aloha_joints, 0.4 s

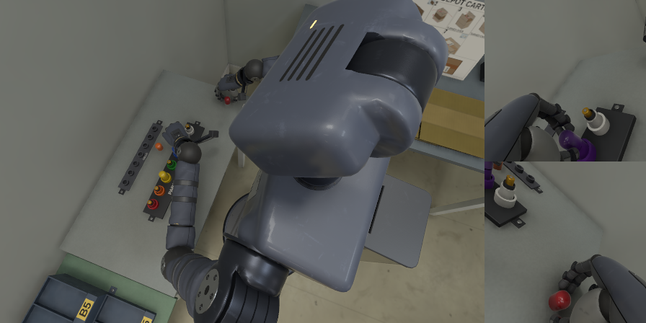R joints -17 57 -12 108 37 -38 20, 413 -368 884, 0 0 -100, 98 18 0, 36, tips 15 21 124, 23 73 125, 6 72 125, -10 40 66, -21 39 60. L joints 28 9 -67 95 -6 -57 46, 480 -112 928, 22 -13 -97, -84 48 -26, 19, tips 15 -28 124, 23 -62 125, 7 -62 125, -10 -43 56, -22 -42 51. Torso joints 855. Base. Camera 96 153 1777, 14 -31 -94, -90 -44 0
[0.481, 0.159, -1.163, 1.656, -0.099, -1.000, 0.800, 0.20, 0.015, -0.028, 0.124, 0.023, -0.062, 0.125, 0.007, -0.062, 0.125, -0.010, -0.043, 0.056, -0.022, -0.042, 0.051, -0.302, 1.003, -0.212, 1.891, 0.639, -0.666, 0.346, 0.38, 0.015, 0.021, 0.124, 0.023, 0.073, 0.125, 0.006, 0.072, 0.125, -0.010, 0.040, 0.066, -0.021, 0.039, 0.060, 0.855, 0.000, 0.000, 0.000]

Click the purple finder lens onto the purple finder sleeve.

[0.481, 0.159, -1.163, 1.656, -0.099, -1.000, 0.800, 0.20, 0.015, -0.027, 0.124, 0.024, -0.063, 0.125, 0.006, -0.063, 0.125, -0.011, -0.043, 0.056, -0.021, -0.041, 0.052, -0.302, 1.003, -0.211, 1.892, 0.638, -0.667, 0.346, 0.38, 0.015, 0.021, 0.124, 0.023, 0.073, 0.125, 0.006, 0.072, 0.125, -0.010, 0.040, 0.066, -0.022, 0.039, 0.059, 0.854, 0.000, 0.000, 0.000]
